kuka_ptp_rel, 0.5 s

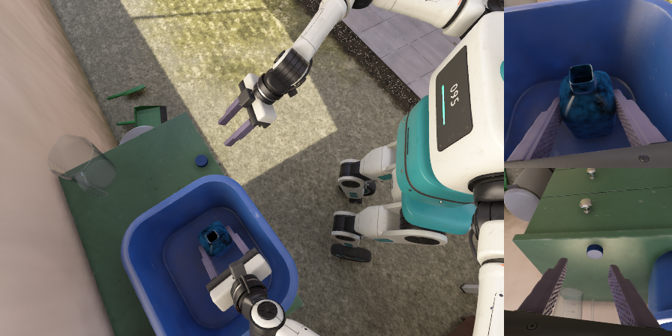R joints 94 12 -95 82 -115 57 -130, 623 69 114, 56 32 -77, -50 87 0, 60. L joints -55 109 32 92 150 -27 116, 572 362 73, 59 -49 -64, -64 -77 0, 71. Torso joints 347. Camera 458 410 767, 10 -35 -93, -97 -23 -1

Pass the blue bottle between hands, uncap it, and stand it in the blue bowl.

R: PTP_REL {A1 0.01, A2 0.02, A3 0.00, A4 0.06, A5 -0.03, A6 0.01, A7 0.04}
L: PTP_REL {A1 1.40, A2 -0.07, A3 -0.72, A4 0.17, A5 -0.54, A6 -0.51, A7 0.82}
L: GRIP(95.6)
